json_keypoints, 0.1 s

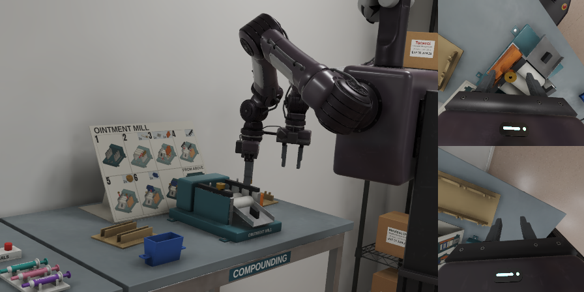R 460 -359 152, 0 0 -100, -95 -32 0, 40. L 463 -75 142, 0 0 -100, -44 90 0, 67. Base. Camera -427 1528 549, 52 -84 -17, -84 -54 8
{"right": {"points": [459.4, -359.1, 271.5, 487.9, -349.2, 151.6, 431.4, -368.4, 151.4]}, "left": {"points": [463.4, -75.1, 262.1, 444.2, -35.7, 142.2, 482.6, -114.2, 142.0]}, "base": [0.0, 0.0, 0.000]}

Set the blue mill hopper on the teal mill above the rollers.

{"right": {"points": [459.5, -359.2, 271.4, 488.1, -349.3, 151.5, 431.5, -368.5, 151.3]}, "left": {"points": [463.3, -73.0, 280.2, 443.6, -33.4, 160.3, 482.9, -112.0, 160.1]}, "base": [0.1, 0.0, 0.000]}
